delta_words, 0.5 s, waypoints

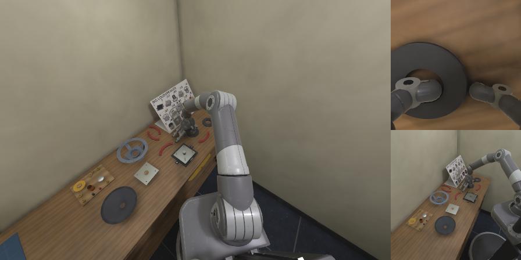R -58 857 704, 0 100 0, -87 0 -50, 33, tips 0 -29 158, 30 121 160, 0 27 160, -30 121 160. Base. Camera 864, 0 75 66, 100 0 0

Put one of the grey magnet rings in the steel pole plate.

R close 24t500506499i500501499m500489497r500502498 B500500500
